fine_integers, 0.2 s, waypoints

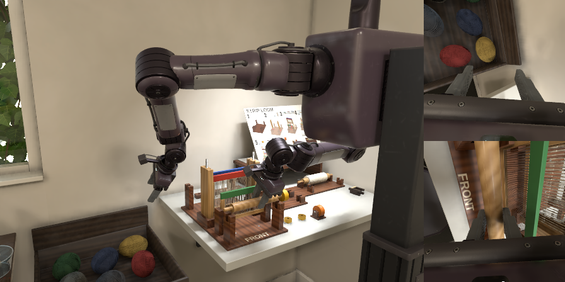R 280 141 127, 43 -1 -90, 90 0 43, 27. L 528 426 136, 57 23 -79, 82 -28 50, 70. Base. Camera -480 743 537, 85 -48 -21, -49 -87 0
28030,14109,12731,19761,19748,4372,2681,52842,42573,13621,21911,17573,9184,6969,0,0,0

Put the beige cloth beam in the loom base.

28011,14001,12042,19629,19863,4457,0,52811,42494,13671,21925,17704,9149,6969,-3,-15,-4
